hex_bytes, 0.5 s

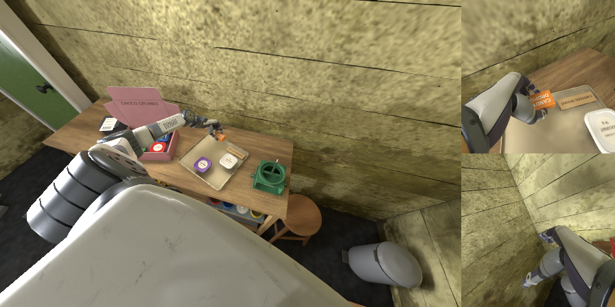R 554 357 -128, 25 36 90, 94 -33 -13, 96, tips 15 -12 123, 21 106 124, 4 106 125, -13 107 122, -28 104 102. L -67 665 601, 42 87 -26, -52 0 -85, 22, tips 15 -22 124, 15 -72 125, 6 -45 63, -10 -41 57, -22 -41 51. Base. Head 36 54. Camera 753, 0 81 58, 100 0 0

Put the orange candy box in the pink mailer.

80080080080080080000080080080080080080080080080080080080080080080065C9E95EDA577F43FFEEE8008008008008008008008008007F47F77F6800800800800800800800800
